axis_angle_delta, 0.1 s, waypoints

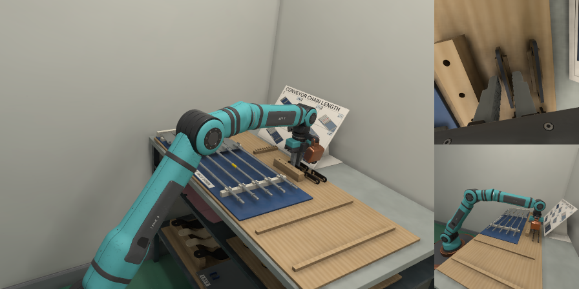R 818 527 34, 0 0 -100, 92 39 0, 17. Camera 266 -774 705, 14 90 -40, 99 -13 7

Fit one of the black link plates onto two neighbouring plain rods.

position: 0.0 0.0 0.0; rotation: -0.29 -0.22 0.93 0.8; gripper: 0.0
